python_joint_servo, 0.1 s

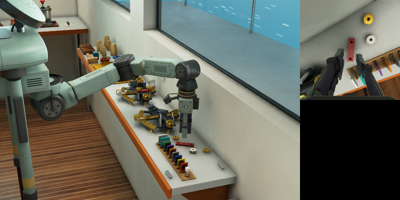R joints -9 106 80 84 75 101 135, 679 -317 60, 0 0 -100, -54 -84 0, 29. Torso joints 586. Base. Camera -29 -1547 776, 38 84 -38, 91 -41 1
arm.servo_j([-0.158, 1.849, 1.402, 1.469, 1.309, 1.763, 2.356])
arm.gripper.move(0.029)
torso.move(0.586)
base.move(0.000, 0.000, 0.000)

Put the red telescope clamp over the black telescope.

arm.servo_j([-0.156, 1.821, 1.422, 1.488, 1.333, 1.736, 2.398])
